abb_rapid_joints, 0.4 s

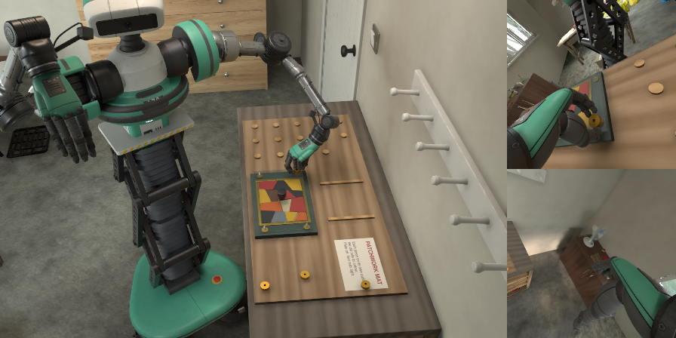R joints 120 43 -66 65 -103 106 -161, 507 -305 691, 0 0 -100, 100 0 0, 96, tips 15 -12 123, 21 106 124, 4 106 125, -13 107 122, -28 104 102. L joints -3 77 -27 82 119 -75 -120, 267 435 62, -2 -4 -100, 22 98 -4, 28, tips 15 -25 124, 24 -69 126, 6 -68 125, -9 -41 60, -22 -40 55. Torso joints 441. Base. Camera 1401 -437 1319, -64 39 -66, 54 84 -4
T_ROB_R: MoveAbsJ [120.5,42.5,-65.8,64.9,-103.3,105.7,-160.6], vmax, fine, tool0;
T_ROB_R: g_MoveTo 96.0;
T_ROB_R: Set_thumb [14.9,-12.1,123.1];
T_ROB_R: Set_index [21.1,105.7,124.2];
T_ROB_R: Set_middle [3.9,106.3,125.3];
T_ROB_R: Set_ring [-12.5,106.7,121.6];
T_ROB_R: Set_little [-28.1,104.4,102.2];
T_ROB_L: MoveAbsJ [-3.4,77.0,-26.7,82.4,118.8,-75.1,-120.3], vmax, fine, tool0;
T_ROB_L: g_MoveTo 27.8;
T_ROB_L: Set_thumb [14.8,-25.3,124.4];
T_ROB_L: Set_index [23.8,-68.7,125.7];
T_ROB_L: Set_middle [5.7,-67.5,125.3];
T_ROB_L: Set_ring [-9.5,-41.1,60.3];
T_ROB_L: Set_little [-21.8,-40.4,55.4];
Set_torso [440.7];
Set_base [0.0,0.0,0.0];

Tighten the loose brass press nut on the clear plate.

T_ROB_R: MoveAbsJ [120.5,42.6,-65.8,64.9,-103.3,105.7,-160.6], vmax, fine, tool0;
T_ROB_L: MoveAbsJ [-3.5,77.1,-26.7,82.5,118.8,-75.1,-120.4], vmax, fine, tool0;
T_ROB_L: g_MoveTo 20.7;
T_ROB_L: Set_thumb [14.8,-29.3,124.4];
T_ROB_L: Set_index [23.8,-63.2,125.7];
T_ROB_L: Set_middle [6.7,-63.5,125.3];
T_ROB_L: Set_ring [-9.5,-40.0,66.4];
T_ROB_L: Set_little [-21.4,-39.7,58.7];
Set_base [-0.1,0.0,0.0];
